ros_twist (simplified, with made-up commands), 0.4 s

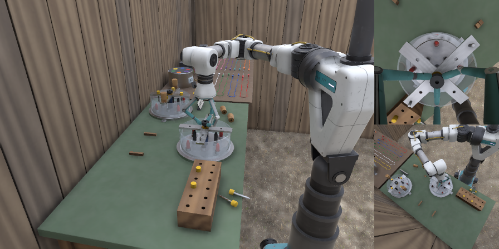R 396 -265 92, 0 1 -100, -100 1 0, 26, tips 0 -18 166, 17 10 166, -17 11 166. Base. Camera 489 738 625, -2 -89 -45, -100 3 -2

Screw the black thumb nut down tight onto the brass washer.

twist: {linear: {x: -0.002, y: -0.002, z: -0.001}, angular: {x: 0.00, y: 0.01, z: -1.88}}
gripper: {position: 0.011}
thumb: {thumb_x: 0.000, thumb_y: 0.000, thumb_z: 0.000}
index: {index_x: 0.000, index_y: 0.000, index_z: 0.000}
middle: {middle_x: 0.000, middle_y: 0.000, middle_z: 0.000}
cmd_vel: {linear: {x: 0.000, y: 0.000}, angular: {z: 0.000}}
